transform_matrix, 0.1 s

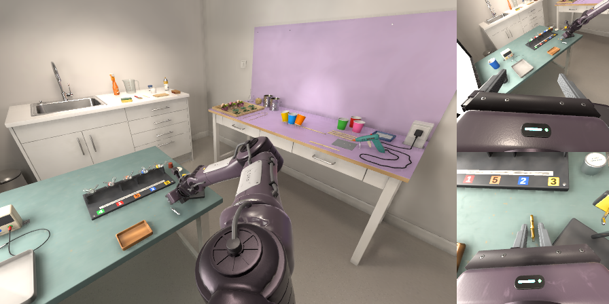R 449 -735 16, 62 -33 -71, -47 -88 0, 22. L 470 65 380, 34 -86 -39, -92 -22 -32, 110. Camera 71 -92 631, 16 -87 -47, -98 -18 0
right matrix: 0.626 -0.468 0.623 0.449 -0.334 -0.884 -0.328 -0.735 0.704 -0.002 -0.710 0.016; gripper: 0.022
left matrix: -0.186 -0.922 0.339 0.470 -0.469 -0.219 -0.856 0.065 0.863 -0.318 -0.392 0.380; gripper: 0.110

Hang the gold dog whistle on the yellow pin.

right matrix: 0.626 -0.468 0.624 0.449 -0.331 -0.884 -0.331 -0.735 0.706 0.001 -0.708 0.016
left matrix: -0.187 -0.922 0.339 0.470 -0.468 -0.220 -0.856 0.065 0.864 -0.318 -0.390 0.380
